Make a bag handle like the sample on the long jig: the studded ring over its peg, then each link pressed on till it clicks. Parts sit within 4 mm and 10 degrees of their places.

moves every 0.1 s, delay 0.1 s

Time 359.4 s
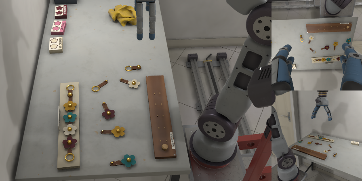C546 R511660479499600501505501400126t518426647i518574647m482574647r482426647e588626434

hold
B500503500
B500512500
B500525500
B499538500
B499549500
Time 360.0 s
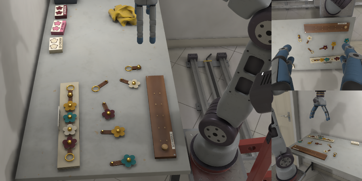C546 R511660473499600500505500400126t518426647i518574647m482574647r482426647e588626429

B500557500
B500563500
B499567500
B499568500
B499567501
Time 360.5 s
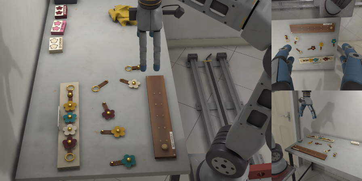C546 R513660442499600501505501400126t518426647i518574647m482574647r482426647e590626400

B499563501
B500557500
B500548500
B499538500
B500526500
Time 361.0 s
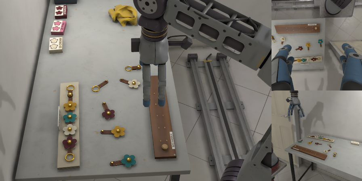C546 R514659412499600501505501400126t518426647i518574647m482574647r482426647e592626368

B500514500
hold
hold
hold
hold
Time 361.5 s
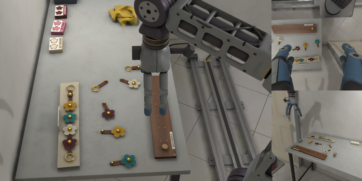C546 R515660407499600501505501400126t518426647i518574647m482574647r482426647e592626361

hold
R498505506500505500500t500502500i500498500m500498500r500502500
R494512513500511500500t500505500i500495500m500495500r500505500
R489522524500521500500t500509500i500492500m500492500r500508500
R485530533500530500500t500510500i500490500m500490500r500510500
R482536540500535500500t500510500i500489500m500489500r500511500
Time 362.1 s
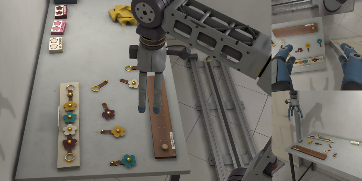C546 R512664412499600501489500401121t518431647i518568647m482568647r482432647e589625363

R480537541500537500500t500507500i500489500m500489500r500511500
R479537542501537499500t500506500i500489500m500489500r500511500
R478538543501537499500t500505500i500489500m500489500r500511500
R478538544501538500500t500506500i500489500m500489500r500511500
R477538544501538501500t500507500i500489500m500489500r500511500
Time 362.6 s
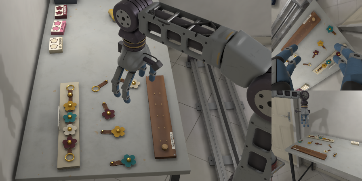C546 R502683433501600500431501427092t518444647i518552647m482552647r482448647e574625374

R477537545501537500500t500508500i500489500m500489500r500511500
R477538545500537500500t500508500i500489500m500489500r500511500
R476538546500538500500t500509500i500488500m500488500r500512500
R476538547501538500500t500509500i500488500m500488500r500512500
R476538548501537500500t500509500i500488500m500488500r500512500
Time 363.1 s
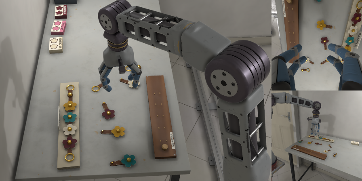C546 R489703456501600499401501487064t518456647i518536647m482536647r482464647e556630392

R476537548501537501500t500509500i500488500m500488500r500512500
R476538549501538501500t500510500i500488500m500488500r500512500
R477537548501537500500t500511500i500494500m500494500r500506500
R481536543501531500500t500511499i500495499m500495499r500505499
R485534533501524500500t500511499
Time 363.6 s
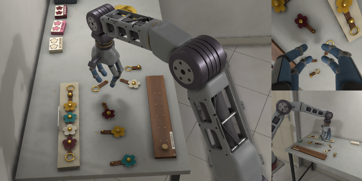C546 R477722482500600499414501552032t518471647i518519647m482519647r482481647e539644414

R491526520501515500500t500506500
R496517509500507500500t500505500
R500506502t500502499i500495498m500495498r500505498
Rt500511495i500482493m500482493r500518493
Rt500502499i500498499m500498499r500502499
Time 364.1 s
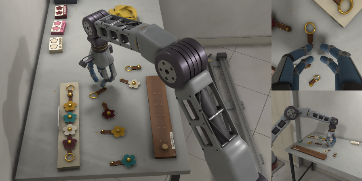C546 R472734491501600499430501571018t518482646i518516646m482516646r482484646e533653423

Rt500508498i500491497m500491497r500510497
R500500498t500495503i500510504m500510504r500490504
R498499491501502500500
R497499482501505500500
R496499471500508500500
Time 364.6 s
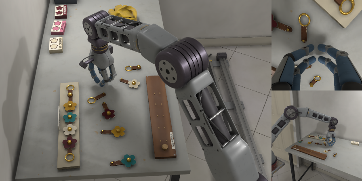C546 R472734490500600500430500571012t518485646i518513645m482513645r482487646e533652421

R495499467500509500500
R496499476500507500500
R498500488
R500500497
hold
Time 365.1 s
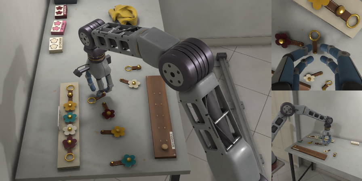C546 R470733478500600500439500579017t518483647i518516646m482517647r482483647e535647414

hold
hold
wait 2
R499503497500502500500
R499507494
R499509494500502500500
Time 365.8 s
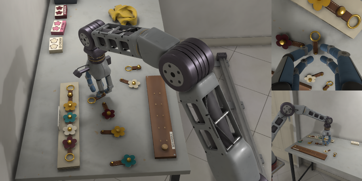C546 R470734477500600500440500580017t518483647i518516646m482517647r482483647e535647414

R500509497
R500509499
R500507500
R500504500
hold
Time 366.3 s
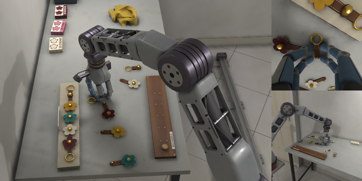C546 R470738476500600500441500581017t518483647i518516646m482517647r482483647e534647414

R500501500i500501500
hold
Rt500502500i500499500m500499500r500502500
Rt500505500i500496500m500495500r500505500
hold
Rt500505500i500496500m500495500r500505500
Rt500505500i500496500m500495500r500505500
Rt500505500i500496500m500495500r500505500
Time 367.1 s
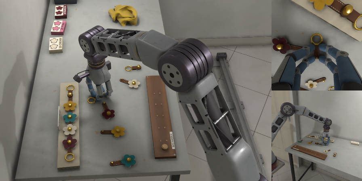C546 R470738476500600500441500581008t518488647i518513646m482512647r482488647e534647414

Rt500500499i500501500m500499500r500503500
Rt500504498i500494498m500494498r500506498
Rt500508497i500489496m500489495r500512495
Rt500509497i500487495m500487494r500513494
Rt500508497i500488495m500487494r500513494
Rr500514494
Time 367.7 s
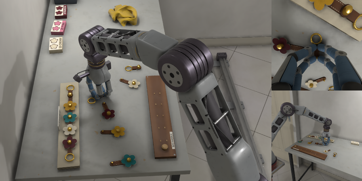C546 R470738476500600500441500581000t518493646i518509646m482510646r482491647e534647414

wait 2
R500496500
R501490499500499500500
R506481494500497500500
R513476487500493500500
R525476476500487500500
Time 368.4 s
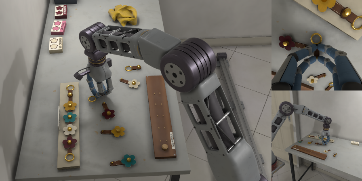C546 R472733474500600500439500579000t518493646i518509646m482509646r482491647e536645412

R536482466500482500500
R543490459499478500500
R545496457499477500500
R546499457499477500500
R547499457500477500500
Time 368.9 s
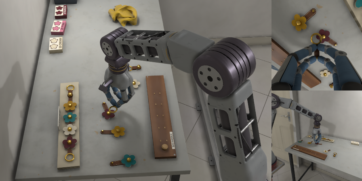C546 R492727456500600500415500553000t518493646i518509646m482509646r482491647e552632396

R547500458500477500500
R546499458500476500500
R546500459499476499500
R545501460499477499500
R539505465499481499500
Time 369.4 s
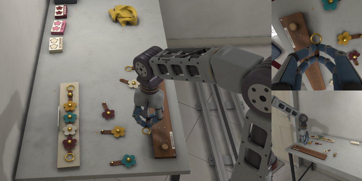C546 R516727434500600500401500513000t518493646i518509646m482509646r482491647e574625375

R530508473500485500500
R518509484500491500500
R508507493
R502504498499499499500
R500501500
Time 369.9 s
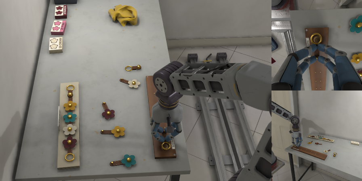C546 R527731424499600500400499494000t518493646i518509646m482509646r482491647e585625363

hold
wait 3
R500500501
hold
hold
hold
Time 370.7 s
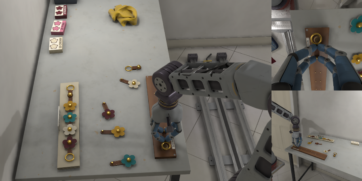C546 R527731425500600500400500494000t518493646i518509646m482509646r482491647e584625364

R498501502500501500500
R497503504
R498504503500501500500
R500504501
R500505500
R500507500
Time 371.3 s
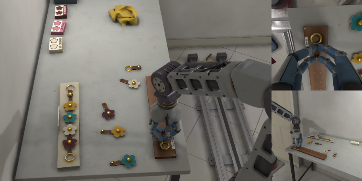C546 R526732426500600500400500495000t518493646i518509646m482509646r482491647e583625365

R500508500
R500507500
hold
hold
R500501500
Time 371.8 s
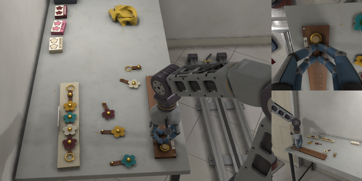C546 R526735426500600500400500495000t518493646i518509646m482507645r482491647e582625367

hold
hold
R500500499t500503498i500493497m500494498r500508496
R500499500t500496500i500501499m500503500r500499498
R500498500t500491501i500507501m500509502r500493500
R500497500t500490501i500509501m500510501r500492500
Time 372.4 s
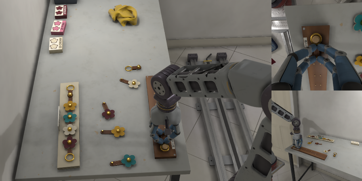C546 R526735426500600500400500495000t518493646i518509646m482508645r482491646e582625367

R500494500
R499489501i500504500m500503500
R492484504500498500500i500501500
R483481509499496500500
R469486517497494500500
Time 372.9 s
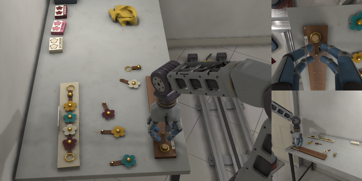C546 R525731426500600500400500494018t518483647i518517646m482517646r482483647e583625366

R456493523496491500500
R448499528496489499500
R446500529496489499500
R444501530496489500500
R445502529496489500500
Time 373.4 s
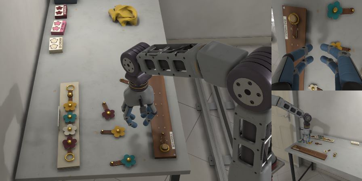C546 R503726438502600494402501479018t518483647i518517647m482517646r482483647e565627383

R453506525497490500500
R464511519498492500500
R479511511499495500500
R491509505
R498504501
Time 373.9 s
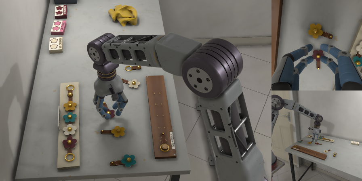C546 R482730448505599489407500464018t518483647i518517647m482517646r482483647e546635398

hold
hold
R500507502
R499514503
R499515502
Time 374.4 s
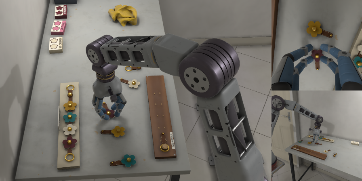C546 R481733449504599489407500463018t518483647i518517647m482517646r482483647e545636399

R500509501
R500504500
R500502500
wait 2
Rt500504500i500497500m500497500r500503500
Rt500505500i500495500m500496500r500505500
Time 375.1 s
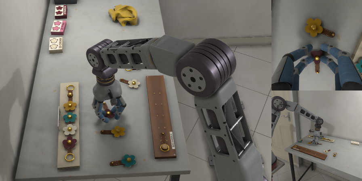C546 R481736450504599489407500463018t518483647i518517647m482517646r482483646e544637400

Rt500505500m500496500
Rt500505500i500495500m500496500r500505500
Rt500505500i500495500m500496500r500505500
Rt500505500i500495500m500495500r500505500
Rt500505500i500495500m500501500r500499500
